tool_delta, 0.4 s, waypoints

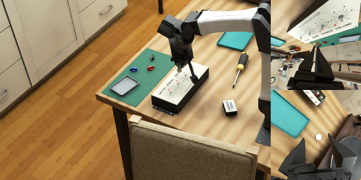R 424 1061 1716, -55 79 25, -24 -44 86, 75. L 60 1055 1274, -13 83 54, -99 -5 -16, 8. Camera 1181, -7 67 74, 100 10 0

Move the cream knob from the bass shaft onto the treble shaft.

L525513508500502498495
